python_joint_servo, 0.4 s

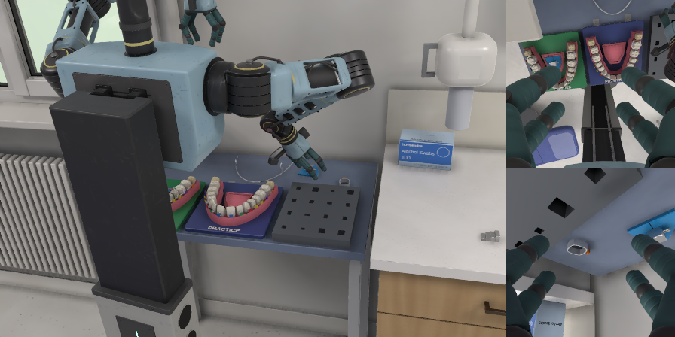R joints 84 38 -123 106 -137 73 -143, 476 -221 94, 39 -32 -86, 62 78 -1, 69, tips 18 -43 131, 19 43 131, -19 42 131, -19 -42 131. L joints 116 25 -86 91 -66 104 -20, 432 61 480, 0 0 -100, 0 -100 0, 50, tips 19 33 131, 19 -33 131, -19 -33 131, -19 33 131. Torso joints 853. Base. Camera -851 -679 913, 78 38 -50, 40 -91 -8
right.servo_j([1.459, 0.655, -2.151, 1.857, -2.388, 1.270, -2.497])
right.gripper.move(0.069)
right.move_thumb(0.018, -0.043, 0.131)
right.move_index(0.019, 0.043, 0.131)
right.move_middle(-0.019, 0.042, 0.131)
right.move_ring(-0.019, -0.042, 0.131)
left.servo_j([2.020, 0.438, -1.494, 1.588, -1.150, 1.819, -0.351])
left.gripper.move(0.050)
left.move_thumb(0.019, 0.033, 0.131)
left.move_index(0.019, -0.033, 0.131)
left.move_middle(-0.019, -0.033, 0.131)
left.move_ring(-0.019, 0.033, 0.131)
torso.move(0.853)
base.move(0.000, 0.000, 0.000)

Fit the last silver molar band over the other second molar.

right.servo_j([1.316, 0.525, -2.035, 1.227, -2.117, 1.238, -2.464])
right.move_index(0.019, 0.042, 0.131)
left.servo_j([2.020, 0.439, -1.494, 1.591, -1.149, 1.819, -0.349])
